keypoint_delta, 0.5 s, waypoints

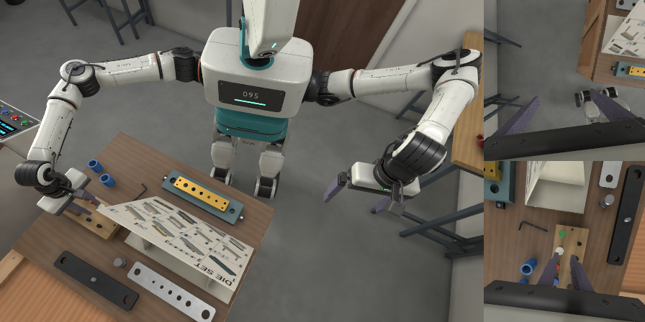R -481 813 256, 2 100 0, -46 1 -89, 30. L 320 613 213, 0 100 0, -98 0 19, 128. Base. Camera 910, 3 88 48, 100 -4 0

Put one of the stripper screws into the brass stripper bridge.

R471519472496501500496500500 L500500500 B500500500
